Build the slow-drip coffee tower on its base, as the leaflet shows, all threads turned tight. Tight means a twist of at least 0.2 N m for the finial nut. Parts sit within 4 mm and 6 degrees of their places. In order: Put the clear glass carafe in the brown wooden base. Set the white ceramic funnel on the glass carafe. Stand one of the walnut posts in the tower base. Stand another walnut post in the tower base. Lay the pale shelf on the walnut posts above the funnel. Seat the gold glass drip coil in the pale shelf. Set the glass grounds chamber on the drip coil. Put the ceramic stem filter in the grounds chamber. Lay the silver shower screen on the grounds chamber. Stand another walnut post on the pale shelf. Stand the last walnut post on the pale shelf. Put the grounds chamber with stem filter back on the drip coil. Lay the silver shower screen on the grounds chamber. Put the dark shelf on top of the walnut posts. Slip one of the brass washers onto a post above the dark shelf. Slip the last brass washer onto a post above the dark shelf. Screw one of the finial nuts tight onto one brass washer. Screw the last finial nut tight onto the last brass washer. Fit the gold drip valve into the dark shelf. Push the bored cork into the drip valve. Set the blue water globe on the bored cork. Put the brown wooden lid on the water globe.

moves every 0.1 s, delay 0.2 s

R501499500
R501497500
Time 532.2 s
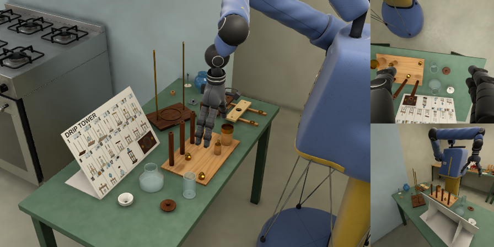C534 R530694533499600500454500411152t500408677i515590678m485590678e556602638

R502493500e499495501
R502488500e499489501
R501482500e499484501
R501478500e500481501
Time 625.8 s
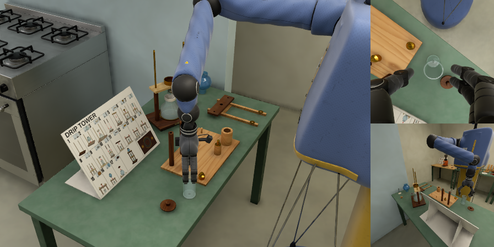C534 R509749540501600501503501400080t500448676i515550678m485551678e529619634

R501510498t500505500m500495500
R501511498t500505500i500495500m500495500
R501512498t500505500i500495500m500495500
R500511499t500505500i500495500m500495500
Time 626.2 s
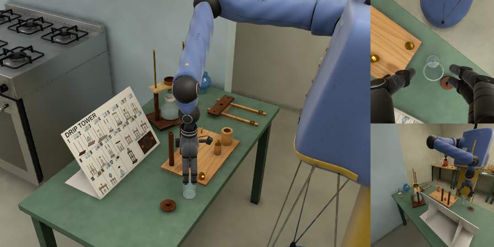C534 R509752540500600500503500400072t500452677i515546678m485547678e529622635

R500507499t500505500i500495500m500495500
R501504499t500505500i500495500m500495500
R501502499t500505500i500495500m500495500
Rt500505500i500494500m500495500
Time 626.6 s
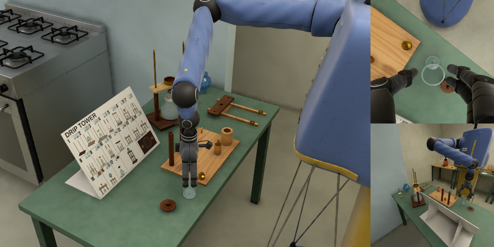C534 R509756539500600500503500400061t500458677i515541678m485542678e529625634

Rt500505500i500494500m500495500
Rt500505500i500494500m500495500
Rt500505500i500494500m500495500
Rt500505500i500499500m500495500
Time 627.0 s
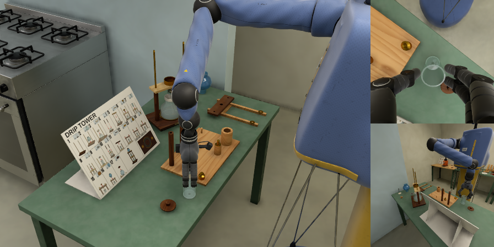C534 R509757539500600500503500400049t500464677i515535678m485536678e529626634

Rt500500499m500495500
Rt500501500i500498500m500499500
Rt500505499i500494499m500497499
Rt500509498i500492498m500495498
Rt500512497i500491497m500493498
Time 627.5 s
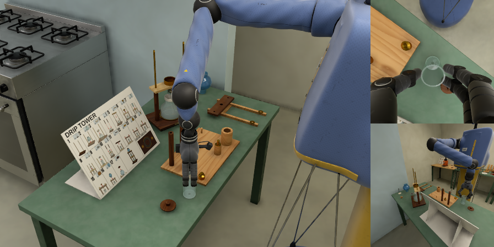C534 R509757539500600500503500400044t500466677i515533679m485531679e529626634

Rm500493498
Ri500491498
hold
R500497499
R501488499
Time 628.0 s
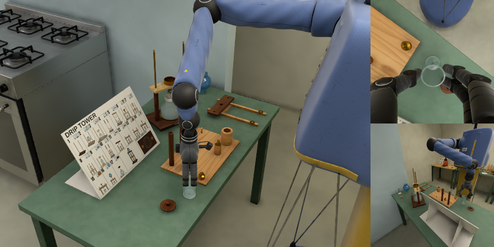C534 R509757539500600500503500400041t500468677i515532678m485531678e529626634

R501477501
R501467510e505474514
R500462521
R501462533
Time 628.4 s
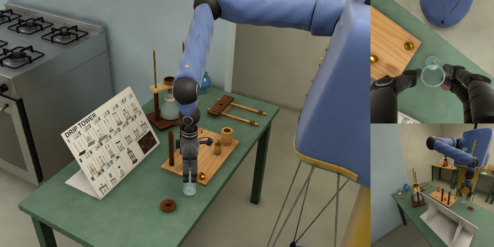C534 R510753540500600500503500400041t500468677i515532678m485531678e530623635

R500466541500501500500
R498468544
R497467543e526473534
R496466541e526470530
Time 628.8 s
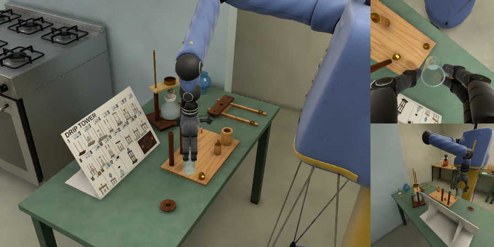C534 R509736555499600499502499400041t500468677i515532678m485531678e537610648

R494465540
R492465540501501499500
R491466541
R489468542
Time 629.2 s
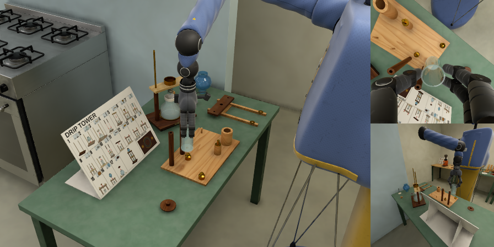C534 R507722574499600499502499400041t500468677i515532678m485531678e548598663

R489470543e528469520
R489473544e527462514
R489474546501501500500e527470515
R489478548e527485518
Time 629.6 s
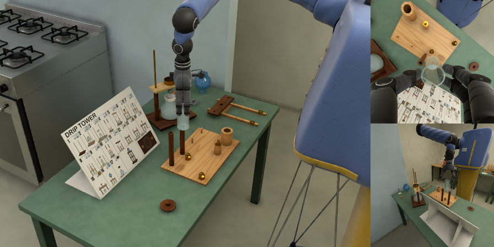C534 R502709593500600500501500400041t500468677i515532678m485531678e560587673

R490481549e526490518
R490485550
R490486550
R490488550501501500500
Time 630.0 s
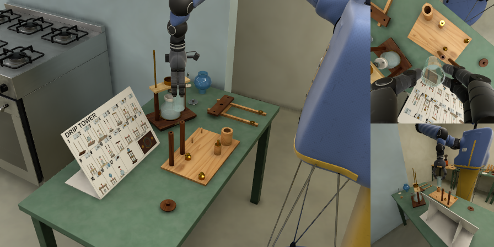C534 R498700614500600500500500400041t500468677i515532678m485531678e572578680

R491489551e520497513
R492491552e518497511
R492493552e516499510
R492495552e513502509
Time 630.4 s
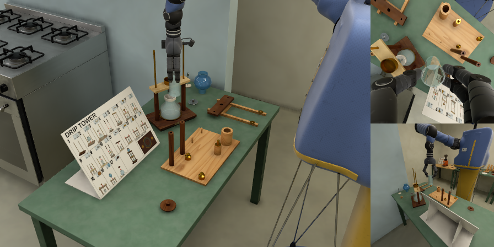C534 R493696636500600500499500400041t500468677i515532678m485531678e581576687

R492496552e511504508
R492497550e509504507
R494499548e507505506
R495502538e504505504
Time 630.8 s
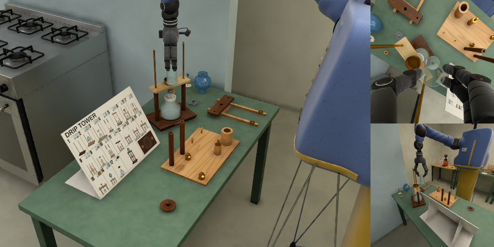C534 R490695659500600500500500400041t500468677i515532678m485531678e588576691

R497504526e501505502
R499502512
hold
hold
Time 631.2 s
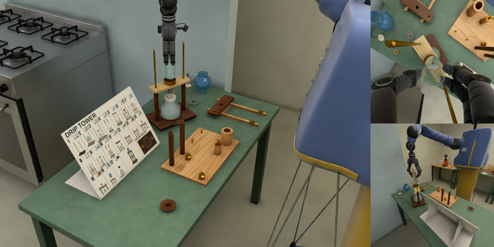C534 R488697674500600500499500400041t500468677i515532678m485531678e590577692

hold
hold
R500498499
R500499499
R499501498499500500500
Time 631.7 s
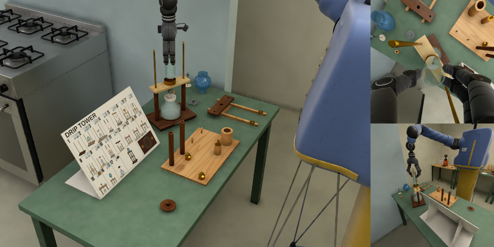C534 R488697675500600501499501400041t500468677i515532678m485531678e590577692

R499503498
R499503498
R499503498
R499503498
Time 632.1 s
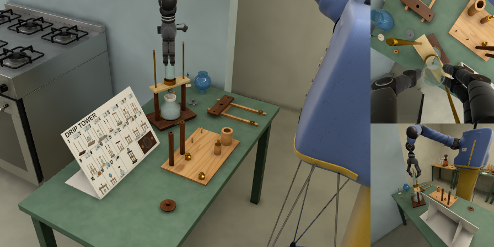C534 R487697675500600500499500400041t500468677i515532678m485531678e590578692

R500503499
R500503499
R501503498
R501503498
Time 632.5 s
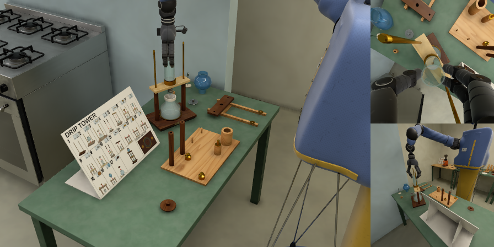C534 R487700675500600500499500400041t500468677i515532678m485531678e589579692

R500498499
hold
R500498498
hold
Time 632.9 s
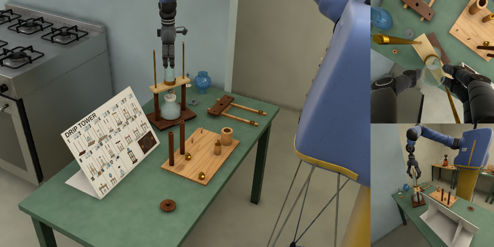C534 R487701675500600500499500400041t500468677i515531678m485530678e589580693

hold
hold
hold
hold
R500499498
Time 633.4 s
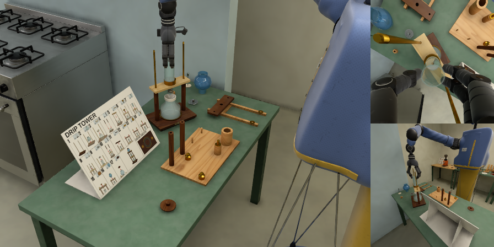C534 R487701675500600500499500400041t500468677i515531678m485530678e589580693

R500500498
hold
R501500499
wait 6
R500496498
R500493498
R501491498
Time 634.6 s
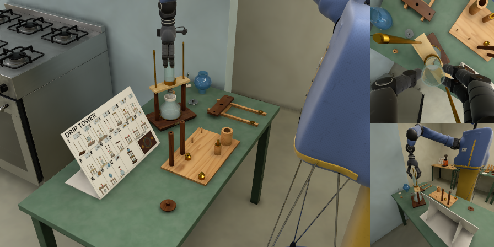C534 R487701675500600500499500400041t500468677i515531678m485530678e589580693

R501491499
R501494499
hold
hold
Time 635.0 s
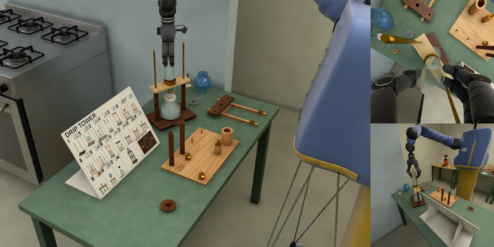C534 R487698675500600500500500400041t500468677i515531678m485530678e589579693

hold
hold
R501500498
R501502499500500499500
R501504499
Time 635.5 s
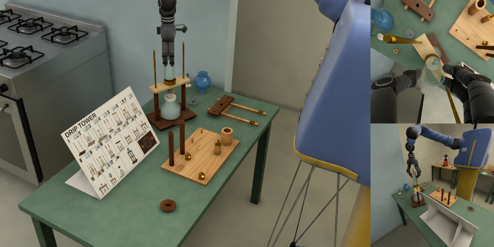C534 R487698675500600500499500400041t500468677i515531678m485530678e589579693

R500504499
R500503498
R501503498
R501504498
